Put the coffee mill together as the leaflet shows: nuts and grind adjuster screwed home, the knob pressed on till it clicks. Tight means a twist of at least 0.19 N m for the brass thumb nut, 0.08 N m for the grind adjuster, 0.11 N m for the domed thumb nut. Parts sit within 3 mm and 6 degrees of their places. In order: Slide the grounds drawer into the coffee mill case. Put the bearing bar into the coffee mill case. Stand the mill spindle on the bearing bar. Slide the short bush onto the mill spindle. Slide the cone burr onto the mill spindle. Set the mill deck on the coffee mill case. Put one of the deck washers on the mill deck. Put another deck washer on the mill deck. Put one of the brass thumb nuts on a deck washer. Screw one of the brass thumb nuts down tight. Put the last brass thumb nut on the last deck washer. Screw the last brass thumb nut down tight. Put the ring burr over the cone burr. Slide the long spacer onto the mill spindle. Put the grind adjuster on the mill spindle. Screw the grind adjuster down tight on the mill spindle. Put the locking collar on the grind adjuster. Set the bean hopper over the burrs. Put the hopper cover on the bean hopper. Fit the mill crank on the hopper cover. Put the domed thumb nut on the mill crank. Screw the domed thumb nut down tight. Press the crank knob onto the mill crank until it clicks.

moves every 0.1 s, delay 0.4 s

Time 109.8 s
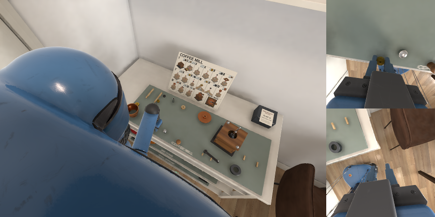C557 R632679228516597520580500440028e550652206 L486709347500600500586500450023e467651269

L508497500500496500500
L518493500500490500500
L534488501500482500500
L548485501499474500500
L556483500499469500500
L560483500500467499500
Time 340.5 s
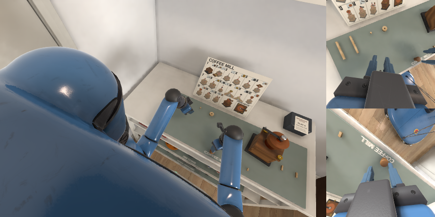C557 R576703310500600500405500468044e556647233 L534674362547586522544499410023e471652282

L440505501495490508500
L447505500495491507500
L461504499496494506500
L477502500497496504500
L490501501
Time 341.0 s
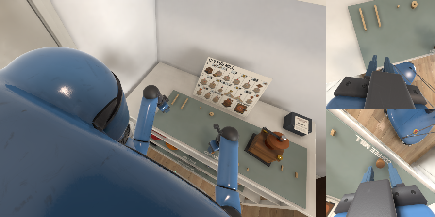C557 R575704310500600500405500468044e556647233 L501677364529593521560500420023e469652279

L497500500
hold
hold
R500504500
R500510499
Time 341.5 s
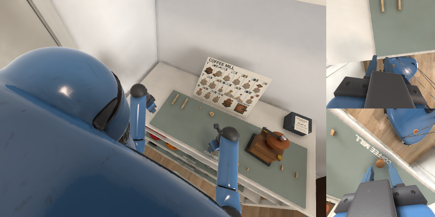C557 R575704310500600500405500468044e556647233 L483678364520596518568500427023e469652279

R500515499
R500517500
R500514500 L500500500
R500510500
R500505500
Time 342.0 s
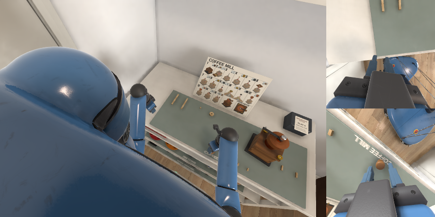C557 R575708310500600500405500468044e556647233 L483678364519596518568500426023e469652279

R500501500
hold
R500500499500500500475
hold
hold
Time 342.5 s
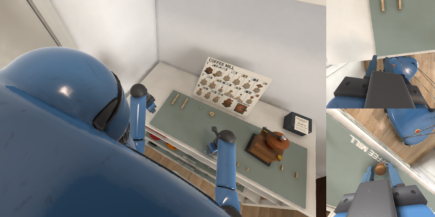C557 R575713310500600500405500468044e556647233 L483679364519596518568500426023e469652279

hold
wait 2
R500498500
R500495500
R500491500
R500487500
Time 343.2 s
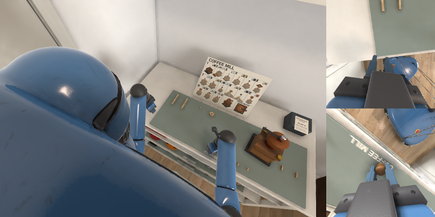C557 R575713310500600500405500468029e556647233 L483679364519596518568500426023e469652279

R500487500
R500490500
R500494500
hold
hold
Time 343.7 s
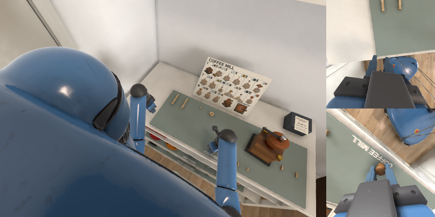C557 R575708310500600500405500468028e556647232 L483679364519596518568500426023e469652279

hold
R506494501
R514487503500501500500
R526477506500503500500
R536468508500504500500
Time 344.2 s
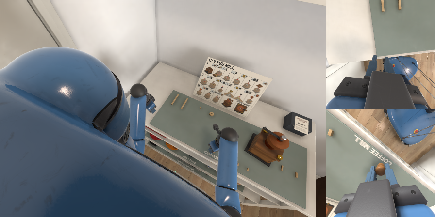C557 R575706310500600500405500468028e556647233 L483679364519596518568500426023e469652279

R542462510500505500500
R544460511500505499500
R545459511500505499500
R545459510500505499500
R545459510500505499500
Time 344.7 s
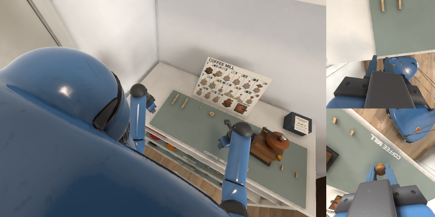C557 R591692314499600501404500473028e562644240 L483679364519596518568500426023e469652279

R546460511500505500500
R547463511501505500500
R546468511501505499500
R541478509500504499500
R533489507500503499500
